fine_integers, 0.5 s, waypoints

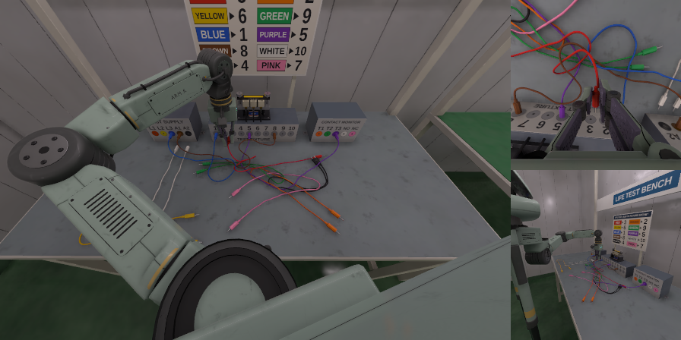R 712 -76 102, 0 -1 -100, 22 98 -1, 11. Base. Head -18 52. Camera 227 -23 527, 59 -19 -79, -31 -95 0
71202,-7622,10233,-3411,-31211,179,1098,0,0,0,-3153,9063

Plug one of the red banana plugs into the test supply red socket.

77847,9892,9759,350,-31503,4,15,20,-1,-4,-3151,9063
